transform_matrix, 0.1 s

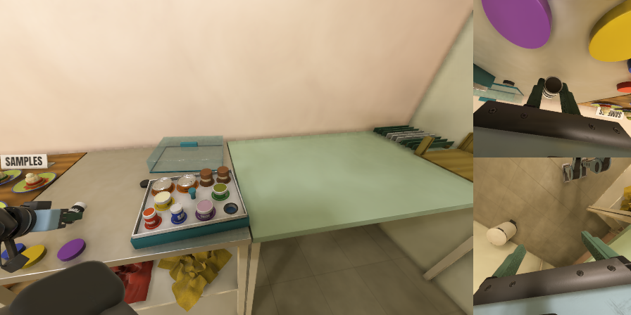R 340 -368 337, 0 0 -100, 0 100 0, 110. L 253 632 38, 57 39 -72, -57 82 0, 31. Base. Head 30 32. Camera 212 44 450, 74 42 -53, 49 -87 0
right matrix: -1.000 -0.001 0.000 0.340 -0.001 1.000 0.001 -0.368 0.000 0.001 -1.000 0.337; gripper: 0.110
left matrix: -0.596 -0.565 0.571 0.253 -0.408 0.825 0.392 0.632 -0.692 0.001 -0.722 0.038; gripper: 0.031
base: 0.000 0.000 0.000
head: 0.516 0.562

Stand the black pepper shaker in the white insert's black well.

right matrix: -1.000 -0.001 0.000 0.340 -0.001 1.000 0.001 -0.369 0.000 0.001 -1.000 0.337
left matrix: -0.625 -0.573 0.531 0.264 -0.438 0.820 0.368 0.616 -0.646 -0.003 -0.763 0.079; gripper: 0.027
